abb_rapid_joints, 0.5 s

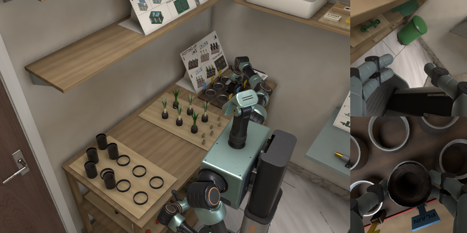R joints 18 75 44 72 -77 73, 391 -818 86, 24 -13 -96, -46 -89 0, 51, tips 0 -34 145, 12 34 147, -12 34 146. L joints -35 6 138 64 -97 56, 208 51 14, -8 -84 -53, -73 -31 60, 44, tips 0 31 145, 12 -30 147, -12 -30 147. Torso joints 609. Base. Camera -203 896 1409, 38 -64 -67, -86 -52 0
T_ROB_R: MoveAbsJ [17.7,75.4,44.5,71.8,-76.9,73.2], vmax, fine, tool0;
T_ROB_R: g_MoveTo 51.1;
T_ROB_R: Set_thumb [0.0,-33.9,145.1];
T_ROB_R: Set_index [11.5,34.1,146.5];
T_ROB_R: Set_middle [-11.5,34.4,146.4];
T_ROB_L: MoveAbsJ [-35.2,6.4,137.6,64.0,-96.7,55.5], vmax, fine, tool0;
T_ROB_L: g_MoveTo 44.2;
T_ROB_L: Set_thumb [0.0,31.4,145.5];
T_ROB_L: Set_index [11.5,-29.9,146.5];
T_ROB_L: Set_middle [-11.5,-29.9,146.5];
Set_torso [609.3];
Set_base [0.0,0.0,0.0];

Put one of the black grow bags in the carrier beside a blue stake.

T_ROB_R: MoveAbsJ [17.5,75.5,44.5,72.0,-76.8,73.2], vmax, fine, tool0;
T_ROB_R: g_MoveTo 65.8;
T_ROB_R: Set_thumb [0.0,-41.9,145.2];
T_ROB_R: Set_index [11.5,40.6,146.6];
T_ROB_R: Set_middle [-11.5,40.3,146.4];
T_ROB_L: MoveAbsJ [-35.2,6.4,137.6,63.9,-96.7,55.5], vmax, fine, tool0;
T_ROB_L: g_MoveTo 44.6;
T_ROB_L: Set_thumb [0.0,31.1,145.8];
T_ROB_L: Set_index [11.5,-31.0,146.7];
T_ROB_L: Set_middle [-11.5,-31.0,146.7];
